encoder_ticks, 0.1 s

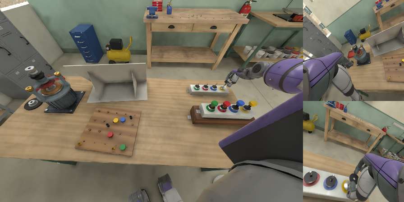R joints 22 82 -22 58 100 -27 10, 402 -698 95, 11 12 -99, 75 -66 0, 14, tips 17 26 106, 17 68 108, 6 44 67, -10 41 60. L joints 81 116 -31 128 105 -68 23, 339 382 429, 0 0 -100, -100 0 0, 96, tips 15 12 123, 21 -106 124, 4 -106 125, -12 -107 122. Torso joints 451. Base. Head -24 53. Camera 145 -30 568, 55 -25 -80, -41 -91 0
2297,2982,1794,2709,3182,1738,2164,14,17,26,106,17,68,108,6,44,67,-10,41,60,2964,3373,1698,3500,3247,1270,2313,96,15,12,123,21,-106,124,4,-106,125,-12,-107,122,451,0,0,2048,1774,2652

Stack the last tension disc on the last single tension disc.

2302,2976,1793,2706,3176,1738,2164,0,17,30,105,18,64,107,6,44,68,-10,41,59,2964,3373,1698,3500,3247,1270,2313,96,15,12,123,21,-106,124,4,-106,125,-12,-107,122,451,0,0,2048,1772,2652
